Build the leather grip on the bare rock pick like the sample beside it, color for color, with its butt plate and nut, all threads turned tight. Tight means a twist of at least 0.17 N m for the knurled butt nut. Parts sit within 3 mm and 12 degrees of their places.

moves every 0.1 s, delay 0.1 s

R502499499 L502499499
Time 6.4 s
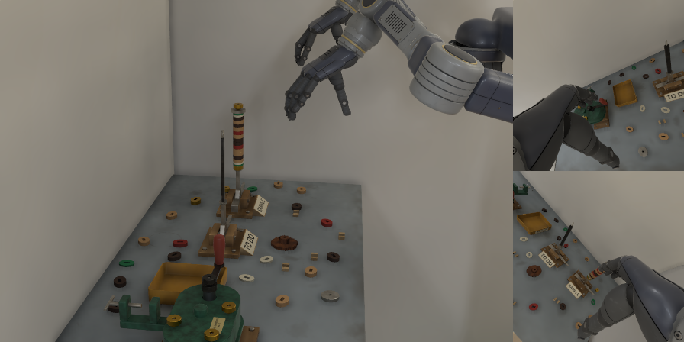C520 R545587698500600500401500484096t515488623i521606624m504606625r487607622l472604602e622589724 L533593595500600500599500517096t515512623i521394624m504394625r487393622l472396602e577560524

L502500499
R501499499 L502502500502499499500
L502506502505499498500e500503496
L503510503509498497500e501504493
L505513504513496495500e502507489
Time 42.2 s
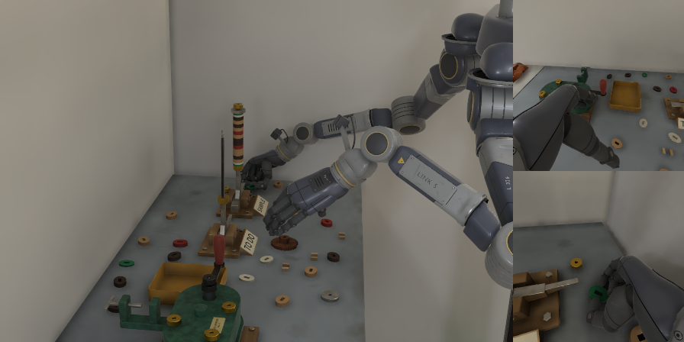C520 R499693743466586463426500567013t518527607i518565609m506544566r490541559l479540553e610631725 L521640569481587546593500538096t515512623i521394624m504394625r487393622l472396602e609630508

R506473486500499500500
R510470477
R512469469500499500500e519500505
R514469463499498500500e518501503
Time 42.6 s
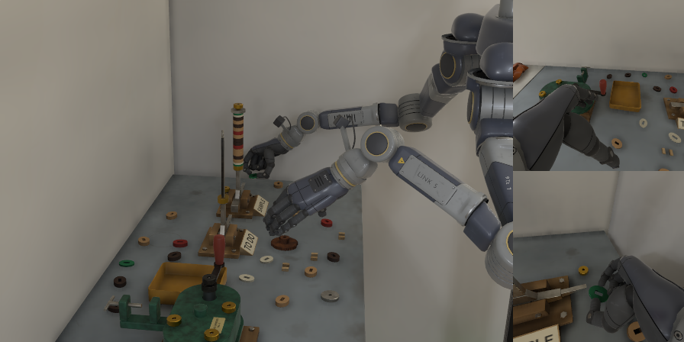C520 R501682738466587463425500566013t518527607i518565609m506544566r490541559l479540553e616630728 L521640569481587546593500538096t515512623i521394624m504394625r487393622l472396602e609630508

R515468461499498500500t499503498i501494497r500500499e515503500
R516468460500498500500t499504498i501493497m500501499r499501498l500501499e512503499
R515468459500497500500i501492497m500501498e508502499
R512468460499497500500t499505497m500501498r500501498l500501498e501499501
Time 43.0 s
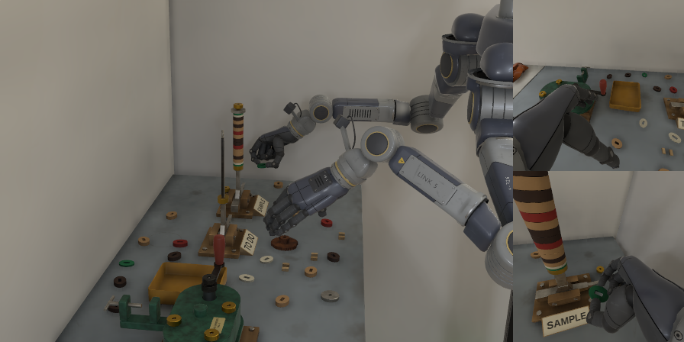C520 R508666719467586462424499565013t517527607i518565608m506544566r490542558l479541553e624631728 L521640569481587546593500538096t515512623i521394624m504394625r487393622l472396602e609630508

R508467460499496499500t500506497i502491496m500500498r500501498
R500467461500493499500
R493467461500491500500i501491496m500500499
R488467462500490500500e469481507
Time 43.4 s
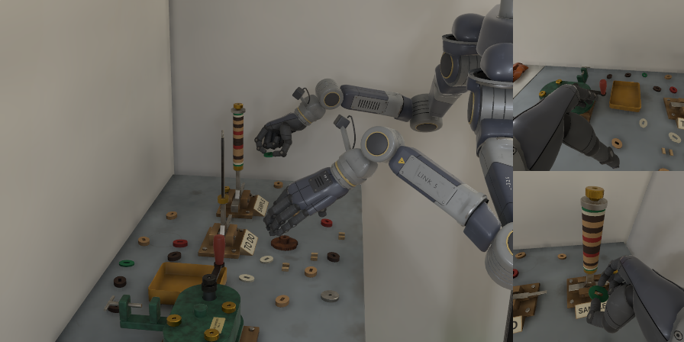C520 R510652702471587459419500558013t517527607i518565609m507545563r490543556l478542551e618628730 L521640569481587546593500538096t515512623i521394624m504394625r487393622l472396602e609630508

R484466463500489500500t500505497i501492496e465476507
R482466463499489500500t500506497e462476503
R481467463499488500500t499504498i501494497e461476499
R479468463500487500500t500502498i501495498m500500501r500500501l500500501e461477495
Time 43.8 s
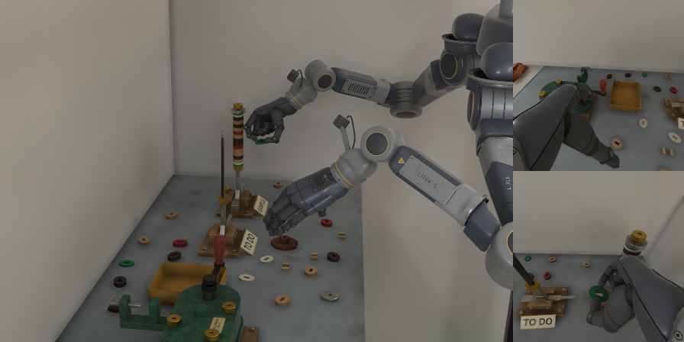C520 R503639687477587456411500546013t517527607i518565609m507545563r490543556l478542551e606620731 L521640569481587546593500538096t515512623i521394624m504394625r487393622l472396602e609630508

R477469463500487501500m500499502r500499502e461476491
R476471463500487501500t500502498m500499503l501499502e461476487
R475473464500486500500r500499502e462477483
R477476468500487500500e466480481
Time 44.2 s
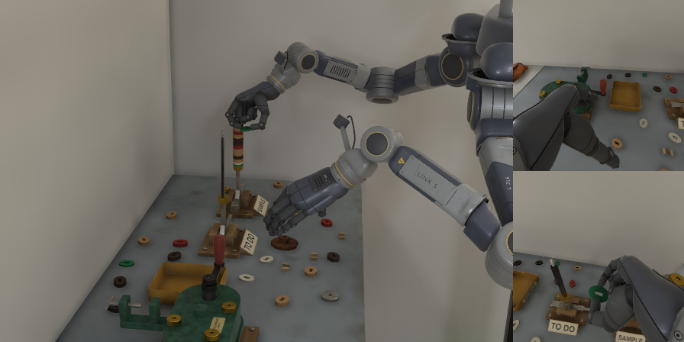C520 R493626670486587452404500528013t518527607i518565609m506544565r490542558l478541552e589609728 L521640569481587546593500538096t515512623i521394624m504394625r487393622l472396602e609630508

R481480473500489501500e473483482
R487486481499493501500t499503498i500494497
R493491489499496501500t499502499
R498495496
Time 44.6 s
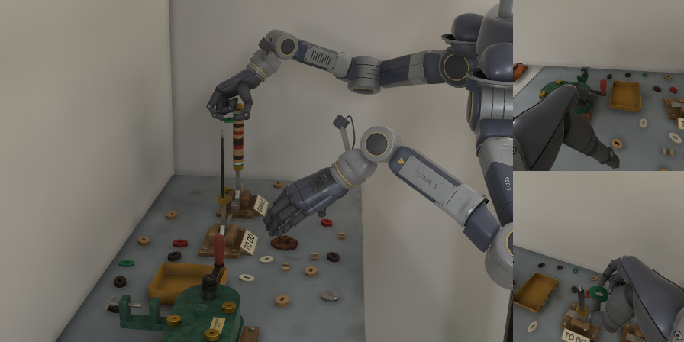C520 R484617658495586450401500511013t517527607i517565609m506544566r490541559l479541553e575601720 L521640569481587546593500538096t515512623i521394624m504394625r487393622l472396602e609630508

hold
Ri501495498
hold
hold
